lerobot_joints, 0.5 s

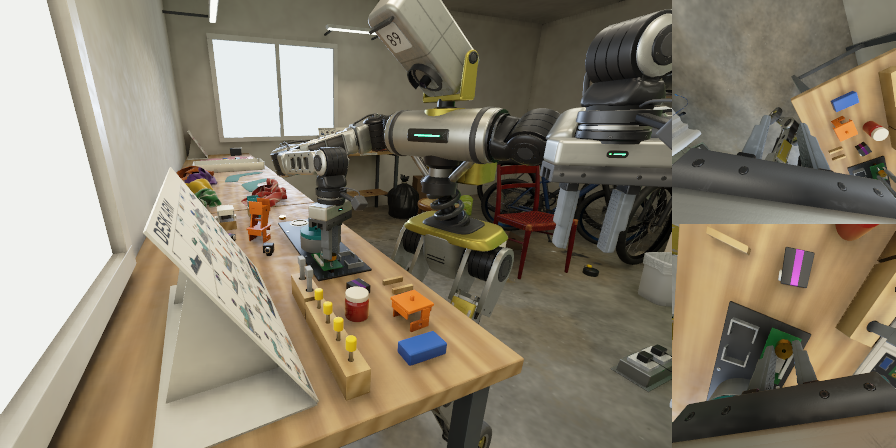R joints 74 25 -81 109 -104 96 -27, 380 -51 59, 1 0 -100, 95 32 1, 24. L joints 143 86 -125 117 -78 105 63, 328 391 209, 0 0 -100, 53 -85 0, 38. Torso joints 382. Base. Camera 796 471 352, -60 -73 -32, -77 64 -1
{"right_j1.pos": 73.5, "right_j2.pos": 25.5, "right_j3.pos": -80.9, "right_j4.pos": 109.0, "right_j5.pos": -104.0, "right_j6.pos": 96.3, "right_j7.pos": -27.0, "right_grip.pos": 22, "left_j1.pos": 143.3, "left_j2.pos": 85.7, "left_j3.pos": -124.6, "left_j4.pos": 116.6, "left_j5.pos": -78.2, "left_j6.pos": 105.2, "left_j7.pos": 63.4, "left_grip.pos": 34, "t1.pos": 381.5, "forward.pos": 0.0, "left.pos": 0.0, "turn_left.pos": 0.0}

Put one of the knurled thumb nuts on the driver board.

{"right_j1.pos": 72.7, "right_j2.pos": 26.0, "right_j3.pos": -81.5, "right_j4.pos": 109.1, "right_j5.pos": -105.0, "right_j6.pos": 95.4, "right_j7.pos": -27.3, "right_grip.pos": 0, "left_j1.pos": 143.3, "left_j2.pos": 85.7, "left_j3.pos": -124.6, "left_j4.pos": 116.6, "left_j5.pos": -78.2, "left_j6.pos": 105.2, "left_j7.pos": 63.4, "left_grip.pos": 34, "t1.pos": 381.5, "forward.pos": 0.0, "left.pos": 0.0, "turn_left.pos": 0.0}
